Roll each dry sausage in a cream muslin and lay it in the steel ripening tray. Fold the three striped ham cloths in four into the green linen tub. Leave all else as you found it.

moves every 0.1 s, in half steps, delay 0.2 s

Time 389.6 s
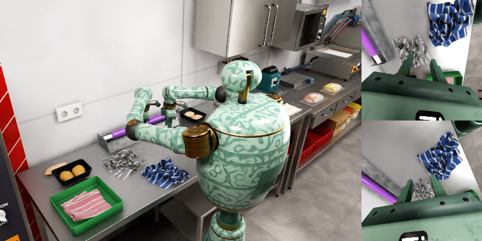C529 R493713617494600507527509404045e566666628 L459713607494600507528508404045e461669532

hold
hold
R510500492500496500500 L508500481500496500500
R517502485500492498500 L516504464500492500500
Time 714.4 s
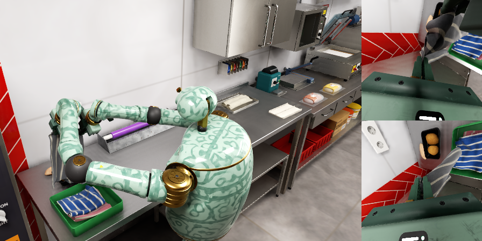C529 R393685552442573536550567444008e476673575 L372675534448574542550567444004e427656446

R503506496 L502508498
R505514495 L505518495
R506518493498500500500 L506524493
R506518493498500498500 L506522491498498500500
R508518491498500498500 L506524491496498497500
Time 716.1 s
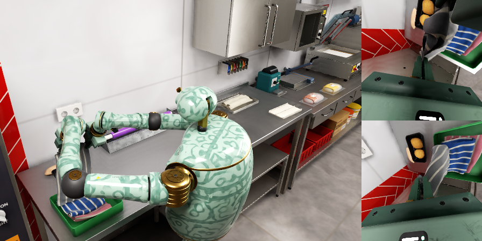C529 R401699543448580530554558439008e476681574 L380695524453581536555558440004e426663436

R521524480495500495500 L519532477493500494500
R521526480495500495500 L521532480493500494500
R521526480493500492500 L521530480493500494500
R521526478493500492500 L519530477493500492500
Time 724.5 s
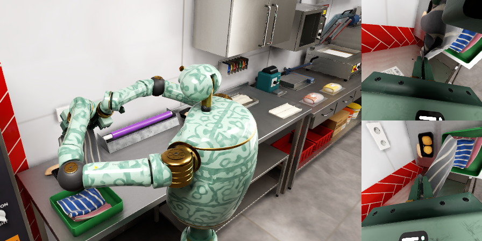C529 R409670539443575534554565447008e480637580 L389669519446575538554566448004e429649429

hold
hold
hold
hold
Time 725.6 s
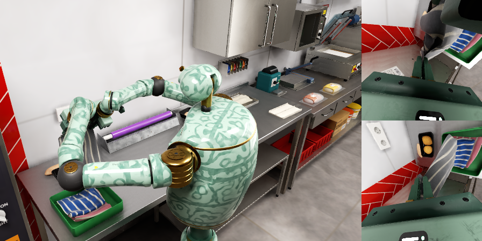C529 R409670539443575534554566447008e480637580 L389668519446575538554566448004e429649429

B501495471
B502493455
B502491442
B503490432
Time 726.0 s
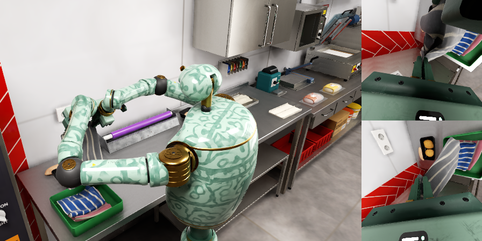C529 R412670546445575537551566445008e484637583 L391668527448575541551566445004e426649434

B503489428
B503489426
B502489430
B502490438
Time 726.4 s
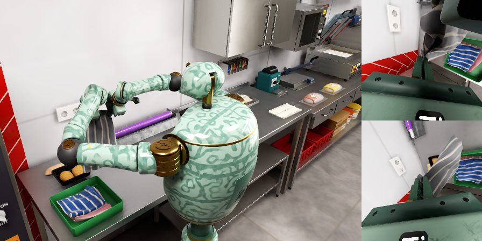C529 R425670575453575547539565436008e502637595 L401668560457575550539566436004e418649459

B502492449
B501494463
B501497479
hold
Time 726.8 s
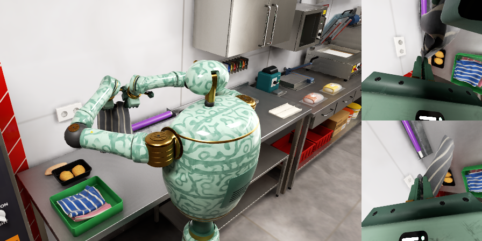C529 R441670596461575554528565430008e521637603 L415668585466575557528566430004e414649485

hold
hold
hold
hold
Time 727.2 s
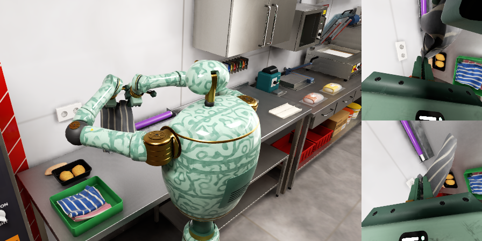C529 R443670598463575555526566429008e525637605 L416668588467575558527566430004e414649490

hold
hold
hold
hold
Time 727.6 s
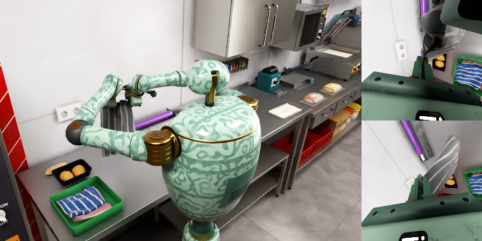C529 R443670598463575555526566429008e525637605 L416668588467575558526566429004e414649490

hold
hold
hold
hold
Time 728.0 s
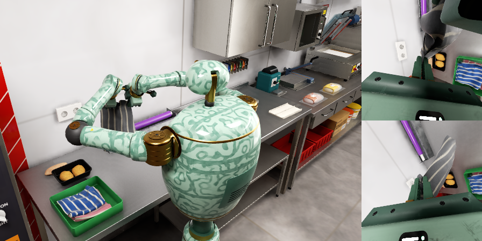C529 R443670598463575555526566429008e525637605 L416668588467575558527566430004e414649490

hold
hold
hold
hold
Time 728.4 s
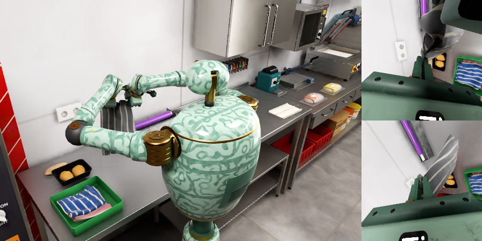C529 R443670598463575555526566429008e525637605 L416668588467575558527566430004e414649490

hold
hold
hold
hold
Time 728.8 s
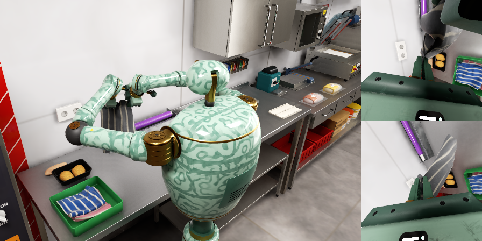C529 R443670598463575555526566429008e525637605 L416668588467575558527566430004e414649490

hold
hold
hold
hold
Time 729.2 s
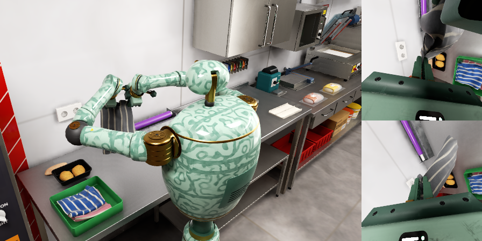C529 R443670598463575555526566429008e525637605 L416668588467575558527566430004e414649490

hold
hold
hold
hold
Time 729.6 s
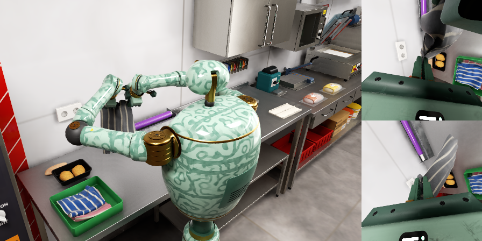C529 R443670598463575555526566429008e525637605 L416668588467575558527566430004e414649490

hold
hold
hold
hold
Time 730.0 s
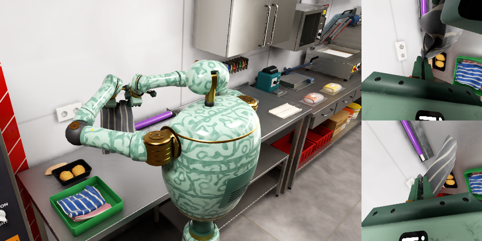C529 R443670598463575555526566429008e525637605 L416668588467575558527566430004e414649490

hold
hold
R522500505502496500500 L525500499500496500500
R543500509502492498500 L549500500500492500500e503476513
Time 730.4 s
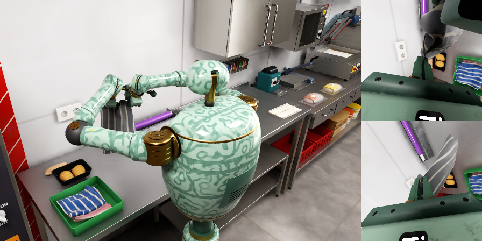C529 R443670598463575555526566429008e525637605 L416668588467575558527566430004e414649490

R558498514502490498500 L565500501502490498500e508464520
R560498515502488498500 L567498504502490498500e510462522
R559500512505488497500 L565502501502490498500e511466525
R557504512505488497500 L563504501500490498500e516462532
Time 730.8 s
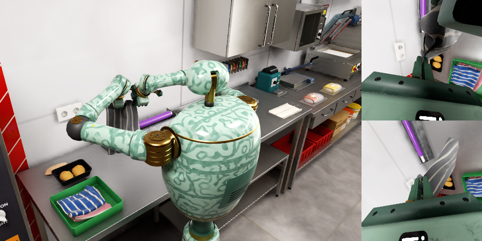C529 R452669600460574554530567432008e531637610 L426668588465574557531566432004e414645493

R556504514503488496500 L561504501500488498500e520454533
R558502516503488496500 L563504503500488498500e523460537
R558504516505488497500 L564508505500488498500e526472542
R556502516504486499500 L562508505502488498500e529482547
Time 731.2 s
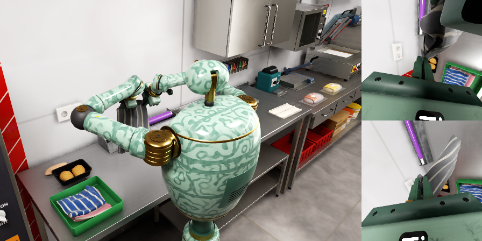C529 R463670603456573552538568437008e543638617 L439670589461574554537567435004e418637499

R554504515505486497500 L560510506502488498500
R552506515503486495500 L558512508501490494500
R552510515504484489500 L559518510499496485500
R554514517504482482500 L561526511499504477500
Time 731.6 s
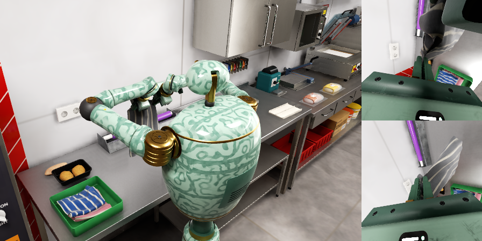C529 R475671606452572550545569444008e555640623 L452672590458574552543567440004e423633508

R553518519502482480500 L561532513499508473500
R552522517503482478500 L559540512500510471500
R548524516505482478500 L557544512500510469500
R544526515505482478500 L553548511498508469500
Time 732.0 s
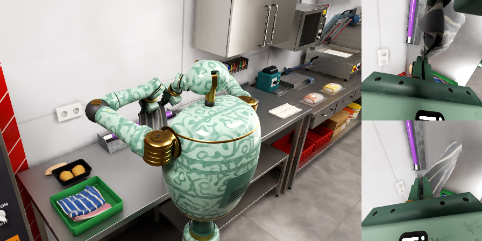C529 R486674610455576546560564452008e567643626 L464677593471581552552559438004e426638514

R538526512503480478500 L549548512498508469500
R533524509503478478500 L542546513500510469500
R529524506500476480500 L536548512503510468500
R525526505498476479500 L534550511505508468500
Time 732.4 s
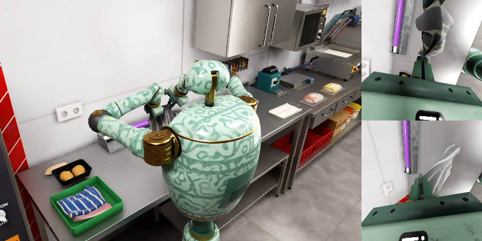C529 R495680613461582542575555463008e576646627 L475687595493585552560546434004e427651517

R523526505498474479500 L534550511505508468500
R523526505500474480500 L532548511505508468500
R522526503500474480500 L529550508505508468500
R518524502498474479500 L527548508505510468500
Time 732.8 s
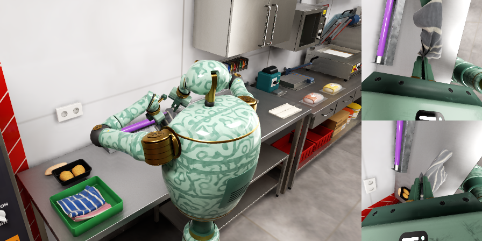C529 R500685615466587535588543478008e581648627 L482697598515583554564533431004e428667514

R513522499498472479500 L522544503505510468500
R511522496500470482500 L516540499505508468500
R508520491501470484500 L511536496503506474500
R506518491501468488500 L509534494500506480500
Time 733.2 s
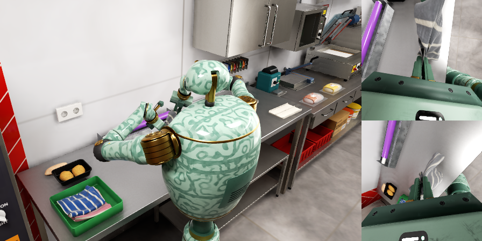C529 R503691615474592528596529496008e583651627 L487707599537575554566520427004e431682509

R502516490501468488500 L508532493501506484500
R502516490501466488500 L508532493501504484500
R501516488501466488500 L505530495501504484500
R499514485500466490500 L504530493501504484500
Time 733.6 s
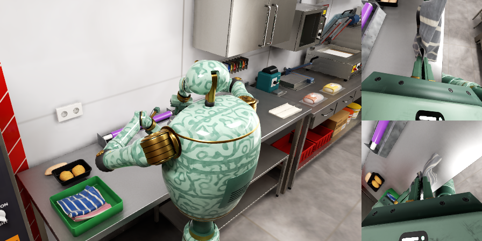C529 R504695613477594523596519519008e583653627 L489714599550568554565511425004e433691504

R499514485500466490500 L504530493501506484500
R499512485501468488500 L504528493499506484500
R497512485501466488500 L504526493499506484500
R497514485501466488500e482516498 L504524491501504484500
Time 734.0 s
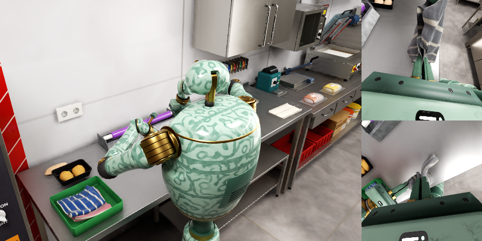C529 R504698611479596518591513539004e581656627 L490719598558562553564505423004e436697500

R497514483501466488500 L504524491501504484500
R497512483500468490500 L504524491501504484500
R497512483500468490500 L504524491501504484500
R498514481500466490500 L502524488501504486500
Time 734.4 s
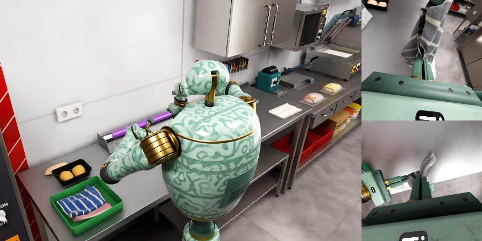C529 R503702608484598514580505560004e578659627 L491724596567554551561498421004e438701498

R496514479500464492500 L501526486502502492500
R497512475499466496500 L500526482501502496500
R496512473499466496500 L499526477501502496500
R496512471499466496500 L499524475501502496500
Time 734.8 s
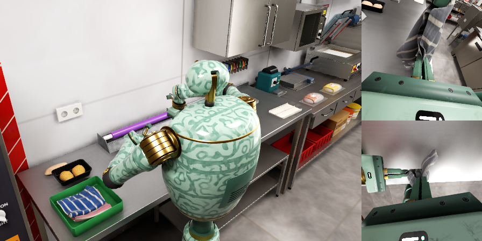C529 R502706603487599510561500579004e574662626 L492730594574545550559493419004e441705495

R496512469499466496500 L498526473500502498500
R495512466498466498500 L496526471500502498500
R495512466498466498500 L494524470500500498500
R495510466497468495500 L494524468500500498500
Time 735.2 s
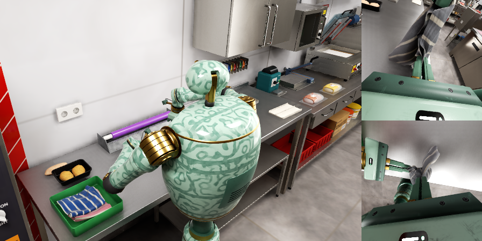C529 R501709597488599507540499592004e571665625 L492734589576542549557492418004e442708490

R495508466497468495500 L494522470500502498500
R494510468499468496500 L494522470500502498500
R496510471499468496500 L494522472500502498500
R496508473499470496500 L493520474500502498500
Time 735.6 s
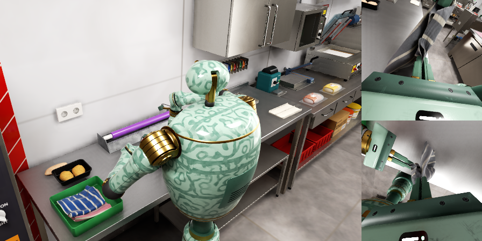C529 R499713591489599502518500598004e568669624 L491738584578539549557492418004e443710485

R495506474499472496500 L494520478500502498500
R495506476501470496500e480516490 L492520480500500498500
R494506478503472496500 L492518480500500498500
R494506478503472496500 L492518480500502498500
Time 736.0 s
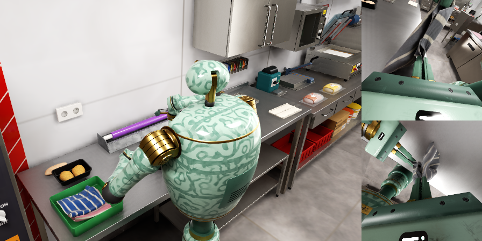C529 R498716585491600500497499600004e563672622 L490741579579536549555491417004e443711480

R496504481503474496500 L492518482
R496504481503474496500 L491516484500502500500
R495502483505474497500 L491516484
R495502483505474497500 L493516484500502498500
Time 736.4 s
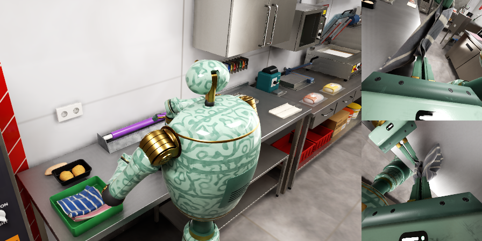C529 R496718581493600501477498597004e559675620 L489744576580534549555491417004e444712477

R493502484503476496500 L493514484
R495502485503478496500 L493514486
R495502485503478496500 L493512486498502500500
R495502487503478496500 L493512486498502498500
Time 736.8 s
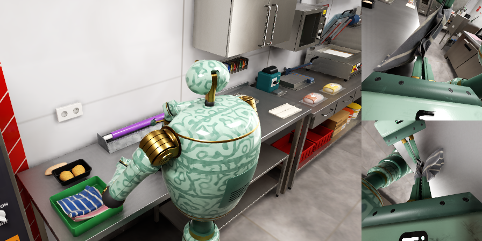C529 R494720578495600502460496592004e555677618 L488746573581532549554491416004e444713476

R494502489503480496500 L493512486
R496500489503482496500 L492510488500500500500
R500498492502490498500
R501494496
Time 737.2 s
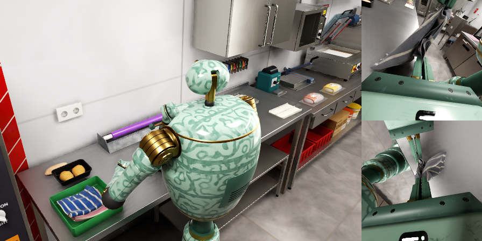C529 R493721575496600503447495584004e552678616 L487748571582530548553490416004e444713474

R502494500
hold
hold
L496504497
hold
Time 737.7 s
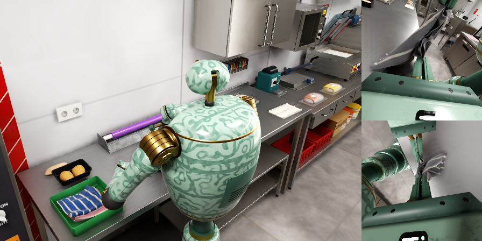C529 R493721574496600504444495583004e551679616 L487748570582530548553490416004e444713473

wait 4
L500500500500500500500
hold
hold
hold
L498502498500500502516
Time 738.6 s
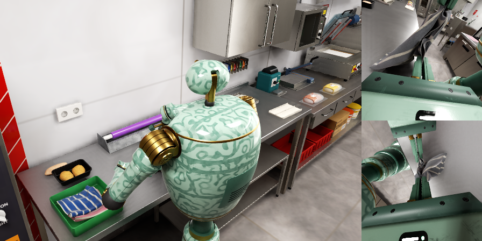C529 R493721574496600504444495583004e551679616 L487748570582529549553490416004e445713473

hold
hold
hold
L502498500500500500525
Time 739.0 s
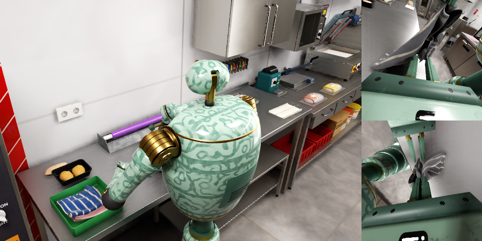C529 R493721574496600504444495583003e551678616 L487749570582530549553490416020e445713473

hold
hold
hold
L500498500500502500525
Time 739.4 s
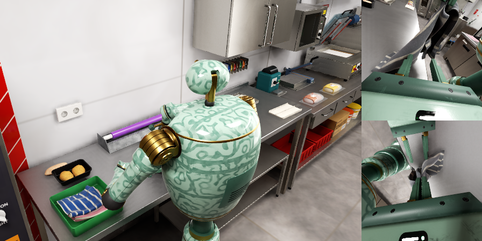C529 R493721575497600504444495583003e551678616 L487748570582530549553490416045e445713473

hold
hold
hold
L500500498500500500520
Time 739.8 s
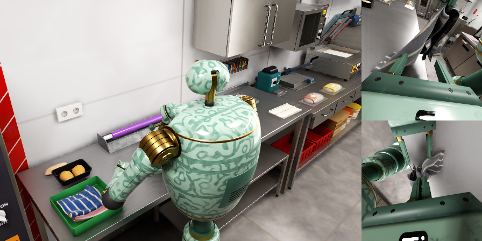C529 R493721574497600504444495583003e551678616 L487748570583530548553490416070e444713474

hold
hold
hold
hold
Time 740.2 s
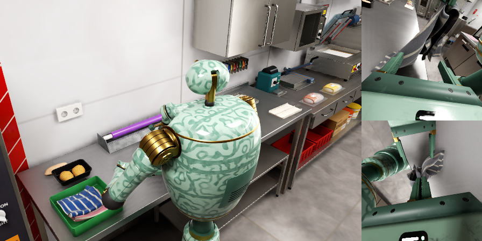C529 R493721574497600504444495583003e551678616 L487748570583530548553490416090e444713474

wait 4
R498498498500504500500 L499500496500498502500
R497496493500510500500 L496500491499496504500
R496496491500514500500 L493500486500494502500
R496496491500516502500 L493498484498492500500
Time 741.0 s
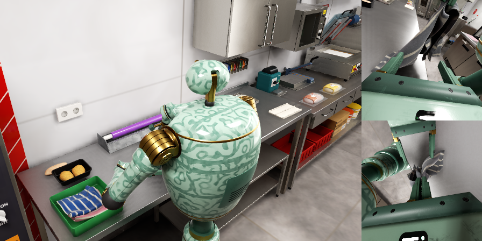C529 R493721574497600504445495583003e551678616 L486748570582530548553490416090e444713473

R496494491500516502500 L495498485498492500500
R496494491500518500500 L495496485500492500500
R496494489498518500500 L493498482500490500500
R494494489498520502500 L492496482500490500500
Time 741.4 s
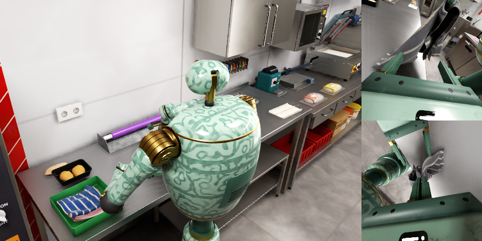C529 R492720573496600504455495589003e549676616 L485748567579531552557489419090e444713468

R494494489500520502500 L493496482500490500500
R494494489500522500500 L493496482500490500500
R494494489500522500500 L494498480500490500500
R494494489500522502500 L492498480500490500500
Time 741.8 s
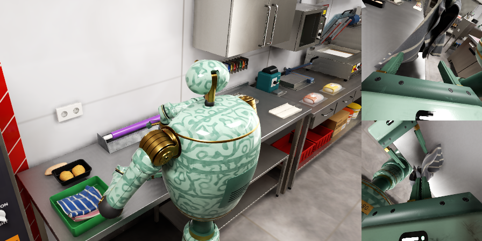C529 R491719571496600504468495595003e546674616 L483748563576531558563489423090e444713461

R494494489500522502500 L492496480500490500500
R494494489498522500500 L492496482500490502500
R494492489498522500500 L494496480500490500500
R494492489500522502500 L494496480500490500500
